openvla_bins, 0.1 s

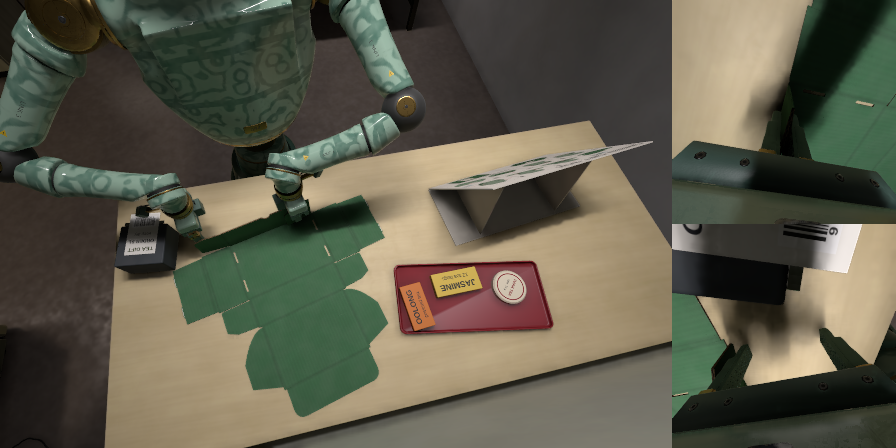R -387 7 888, -4 38 92, -42 -85 33, 95. L -113 -25 898, 2 47 88, 43 79 -44, 10. Base. Camera 853, 2 -38 -92

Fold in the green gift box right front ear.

134 136 124 128 128 128 220 128 128 128 128 128 128 19 128 128 128
